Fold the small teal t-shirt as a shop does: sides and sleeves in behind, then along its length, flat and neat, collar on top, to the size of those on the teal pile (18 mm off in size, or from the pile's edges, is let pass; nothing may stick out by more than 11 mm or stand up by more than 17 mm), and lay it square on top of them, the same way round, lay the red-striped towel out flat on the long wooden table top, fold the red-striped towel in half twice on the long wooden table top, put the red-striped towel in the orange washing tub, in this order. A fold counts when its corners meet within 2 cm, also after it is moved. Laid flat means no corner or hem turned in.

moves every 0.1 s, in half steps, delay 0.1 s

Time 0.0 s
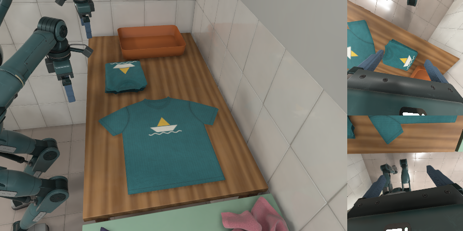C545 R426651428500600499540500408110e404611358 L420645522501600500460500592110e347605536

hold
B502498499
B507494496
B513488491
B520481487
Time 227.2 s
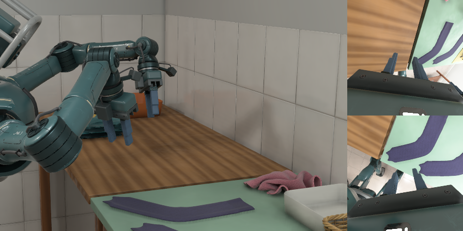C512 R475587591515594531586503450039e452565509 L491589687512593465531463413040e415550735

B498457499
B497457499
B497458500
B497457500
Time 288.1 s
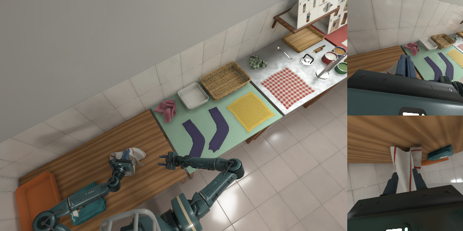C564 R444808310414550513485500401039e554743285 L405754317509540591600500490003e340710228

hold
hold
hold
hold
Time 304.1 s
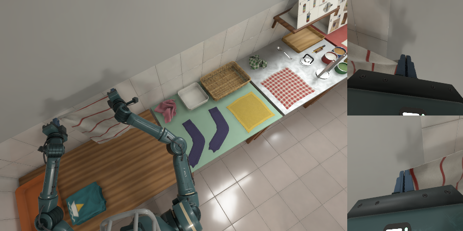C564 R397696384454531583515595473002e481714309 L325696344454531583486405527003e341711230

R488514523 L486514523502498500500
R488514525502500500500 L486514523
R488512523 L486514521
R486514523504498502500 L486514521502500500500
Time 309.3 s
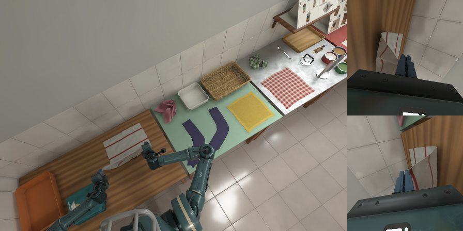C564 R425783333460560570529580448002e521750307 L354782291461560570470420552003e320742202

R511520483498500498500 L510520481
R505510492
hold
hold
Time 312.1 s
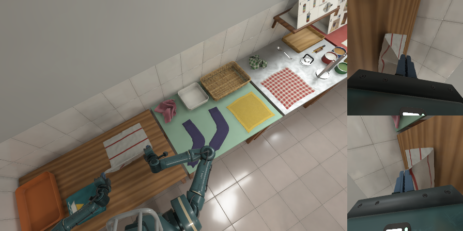C564 R427787329461561569530579447002e521759308 L356787287461562569470421554003e320750202

R500498498e498524502 Le502520498
Re498524502 Le502522500
Re498520502 L500498502e502520500
Re496522502 L500500502e502522500
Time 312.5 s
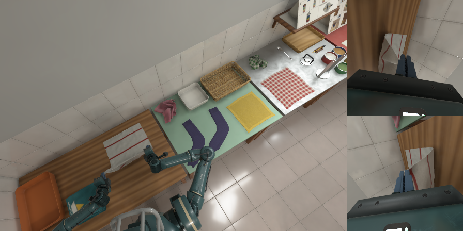C564 R427787329461561569530579447002e521764308 L356786287461562569470421554003e320755201

Re496524502 Le502524500
Re494526501 Le502524500
Re494526501 Le502524500
Re494524501 Le502524500
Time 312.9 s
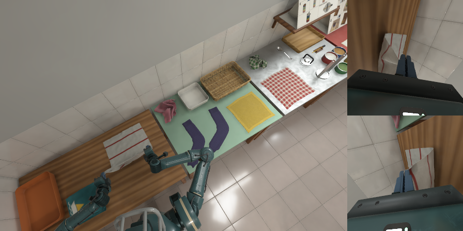C564 R427787329461561569530579447002e520769309 L356787287461562569470421554003e320760202

Re494524501 Le504522500
R502500500e494524501 L498500502e504524500
Re494526501 Le504526502
Re492522501 L500500500e504522502
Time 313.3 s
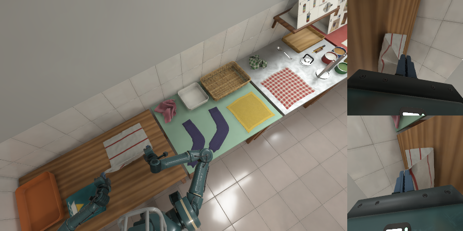C564 R427787329461561569530579447002e518774309 L356787287461562569470421554003e321765202

R500500500e492520501 Le504520502
Re494520499 Le504520500
Re494520499 Le504520500
Re494518499 Le504518500
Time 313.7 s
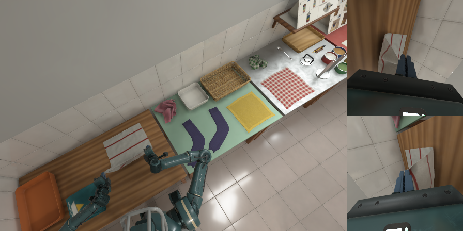C564 R427787329461561569530579447002e517779310 L356787287461562569470421554003e322769202

R500500500
Re496510500 L500502500e502510502
Le500514502
hold
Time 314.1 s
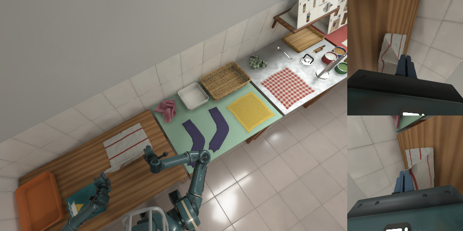C564 R427787329461561569530579447002e515781310 L356786287461562569470421554003e323772202

Re500504500 Le502504500
hold
hold
L498500500
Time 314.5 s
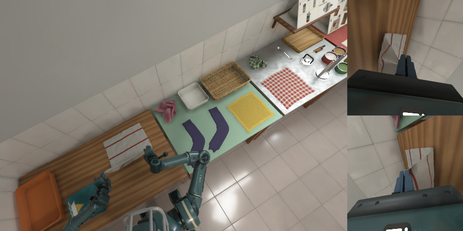C564 R427787329461561569530579447002e515783309 L356787287461562569470421554003e323774202

hold
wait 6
R500502502 L498500502 B499500500
R498500504 L498500506 B498500500
R496500506 L496500506 B496500500
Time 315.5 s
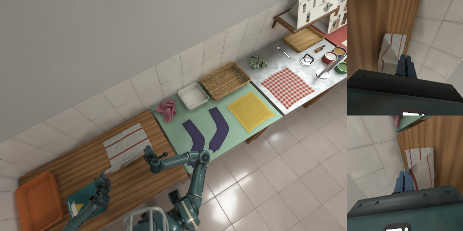C564 R427787329461561569530579447002e515782309 L356787287461562569470421554003e323774202

R495500508 L495502508 B495499500
R495500510 L493500507 B494499500
R493500511 L493500511 B494499500
R491502511 L491500513 B493500500
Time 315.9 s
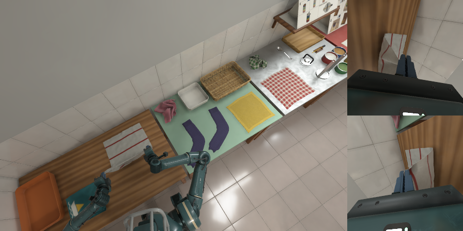C564 R427787329461561569530579447002e516783308 L356787288461562569470421554003e324774201

R491500513 L489502513 B491500500
R491500515 L489500515 B490499500
R489500517 L489500517 B489499500
R488500519 L488500519 B489499500
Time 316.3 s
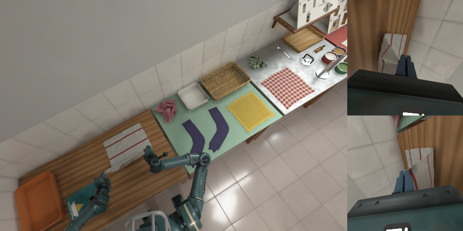C564 R427787329461561569530579447002e516783306 L356787287461562569470421554003e326775199

R486500519 L486500519 B488499500
R486500521 L484500521 B487499500
R486500523 L486500523 B486499500
R486498523 L484500523 B486499500
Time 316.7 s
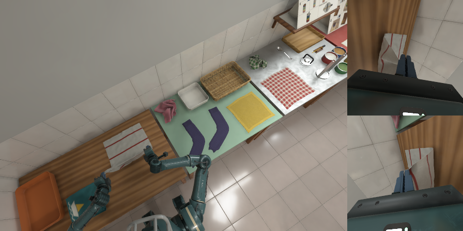C564 R427787329461561569530579447002e516783302 L356787288461562569470421554003e329775196

R484500525 L482500523 B485499500
R484500527 L482500525 B484499500
R484500525 L484500525 B484499500
R484500527 L484500527 B484499500
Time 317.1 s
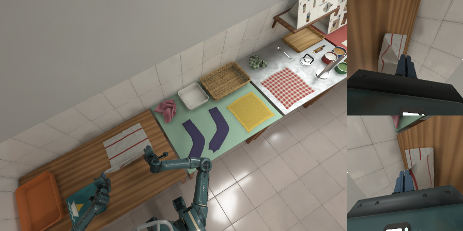C564 R427787329461561569530579447002e517783297 L356787287461562569470421554003e333776193

R482500529 L482500529 B483499500
R482498529 L480500528 B483498500
R482498527 L480500526e505496510 B482498500
R482500527 L482500527 B483499500
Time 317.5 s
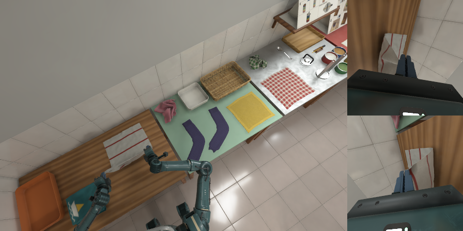C564 R427787329462561569530579447002e517783292 L356787287461562569470421554003e338777190

R482502529 L482500529 B482499500
R482500529 L480500528 B483499500
R481500531 L480502528 B482498500
R482498529 L482500527 B482499500
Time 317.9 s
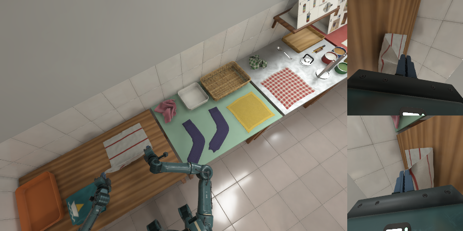C564 R427787329462561569531579447002e517783286 L356787287461562569470421554003e344776187

R482500529 L482500529 B482499500
R484498527 L482500529 B483499500
R482500527 L482500527 B484498500
R484500527 L482500527 B484499500
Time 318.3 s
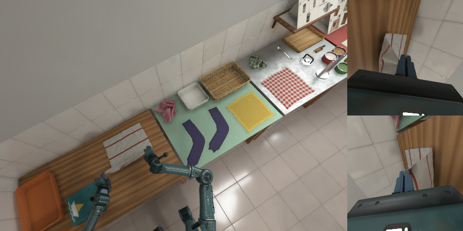C564 R428787329462561569531579447002e517783280 L357787287461562569470421554003e350777184

R484500525 L482500525 B484499500
R484498525 L482500523 B484499500
R484500525 L484500523 B485499500
R486500523 L484500523 B486499500
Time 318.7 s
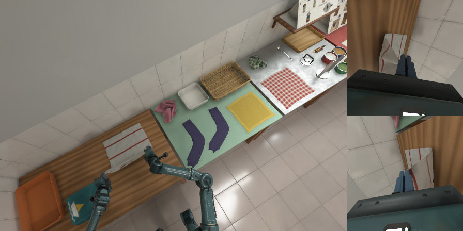C564 R428787328462561569531579447002e516782274 L357787287461562569470421554003e355777182

R486500521 L484500523 B487499500
R486500521 L486500521 B487499500
R488500519 L488500519 B488499500
R489498517 L489500517 B489499500
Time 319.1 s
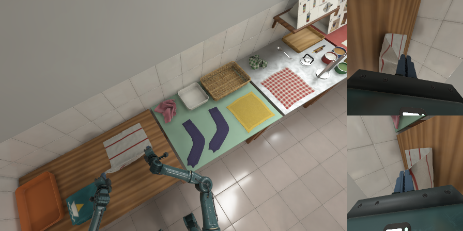C564 R428787329462561569530579447002e515782269 L357787287461562569470421554003e360777180

R491498517 L489500515 B490499500
R491500515 L489500515 B491499500
R491500513 L491500513 B492499500
R493500511 L491500511 B493500500
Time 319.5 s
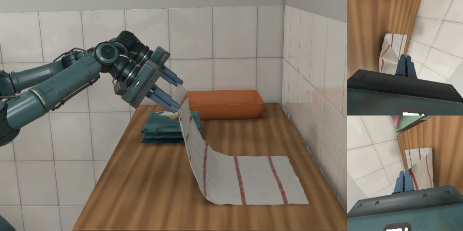C516 R501579538579561495439579503002e401573501 L505579620578562495562421496003e411570672

R512500501 L513500502 B494500500
R509500500 L510498501 B495500500
R508500498 L507500501 B496499500
R506502499 L506500499 B497499500
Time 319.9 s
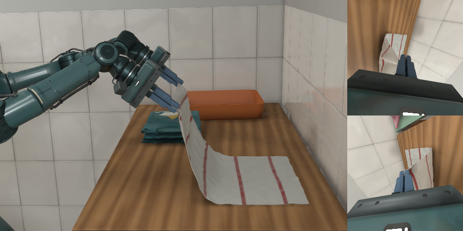C516 R501579538579561495439579503002e400573503 L505579620579562495562421496003e409570670

Le499492498 B498500500
hold
R500500500
hold
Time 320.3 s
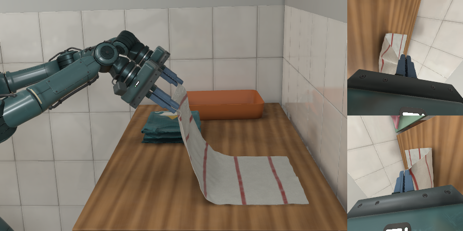C516 R501579538579561494439579503002e399573504 L505579620579562495561421496003e408568670

hold
hold
L500500500
hold
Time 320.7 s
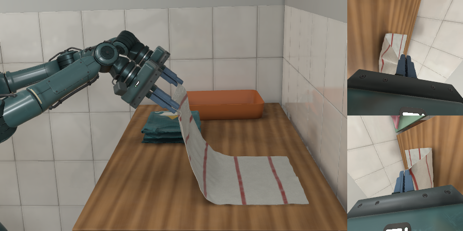C516 R501579538579561495439579503002e399573504 L505579620579562495561421496003e408569670

hold
R500500500
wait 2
R498502501 L498502501
R491510500 L491508500
R482518501 L483518502
R477524499 L476526502
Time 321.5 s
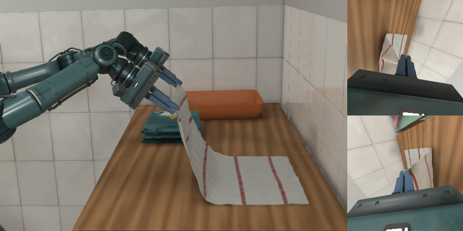C516 R500580538579561495439579503002e399573503 L504580620579562495561421496003e408569670

R473528501 L473528501
R470534500 L471532502
R467536502 L470534503
R464538501 L465538503
